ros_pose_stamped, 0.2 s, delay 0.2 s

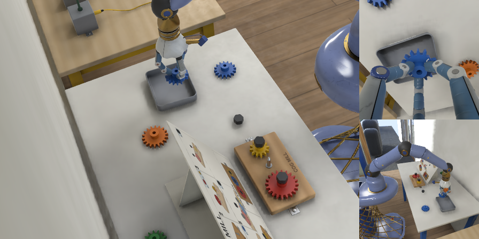R 622 -94 111, 1 0 -100, 66 75 0, 20, tips 0 -18 146, 16 9 146, -16 8 146. Base. Camera 671 1060 1300, -2 -63 -78, -98 17 -11
pose: {position: {x: 0.6216, y: -0.0936, z: 0.1110}, orientation: {x: 0.350, y: 0.937, z: 0.001, w: 0.003}}
gripper: {position: 0.0197}
thumb: {thumb_x: 0.0000, thumb_y: -0.0176, thumb_z: 0.1458}
index: {index_x: 0.0156, index_y: 0.0092, index_z: 0.1458}
middle: {middle_x: -0.0157, middle_y: 0.0084, middle_z: 0.1456}
base: {forward: 0.0000, left: 0.0000, turn_left: 0.000}

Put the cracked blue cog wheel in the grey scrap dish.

pose: {position: {x: 0.6411, y: -0.1266, z: 0.0733}, orientation: {x: 0.378, y: 0.926, z: -0.002, w: 0.006}}
gripper: {position: 0.0048}
thumb: {thumb_x: 0.0000, thumb_y: -0.0037, thumb_z: 0.1392}
index: {index_x: -0.0034, index_y: -0.0028, index_z: 0.1348}
middle: {middle_x: 0.0033, middle_y: -0.0006, middle_z: 0.1356}
base: {forward: 0.0001, left: -0.0001, turn_left: 0.000}
